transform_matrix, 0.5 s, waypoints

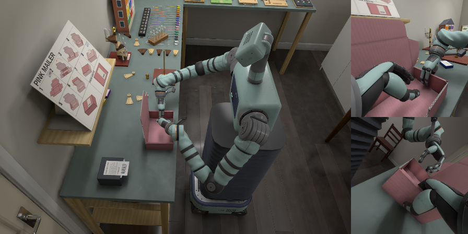R 452 -103 873, 0 19 -98, 1 98 19, 4, tips 12 33 102, 17 49 104, 4 50 104. L 425 1 953, -10 -65 -75, -94 31 -15, 24, tips 13 -21 105, 18 -58 105, 3 -58 105. Base. Camera 367 849 2042, 0 -63 -78, -100 -3 2
right matrix: -1.000 0.007 -0.002 0.452 0.007 0.982 0.190 -0.103 0.003 0.190 -0.982 0.873; gripper: 0.004; thumb: 0.012 0.033 0.102; index: 0.017 0.049 0.104; middle: 0.004 0.050 0.104
left matrix: -0.330 -0.939 -0.098 0.425 -0.694 0.312 -0.649 0.001 0.640 -0.146 -0.754 0.953; gripper: 0.024; thumb: 0.013 -0.021 0.105; index: 0.018 -0.058 0.105; middle: 0.003 -0.058 0.105
base: 0.000 0.000 0.000

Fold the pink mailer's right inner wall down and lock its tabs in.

right matrix: -1.000 0.008 -0.002 0.452 0.008 0.982 0.190 -0.103 0.003 0.190 -0.982 0.873; gripper: 0.000; thumb: 0.018 0.057 0.090; index: 0.017 0.033 0.096; middle: 0.004 0.043 0.101
left matrix: -0.156 -0.987 -0.041 0.442 -0.492 0.114 -0.863 -0.009 0.856 -0.114 -0.504 0.959
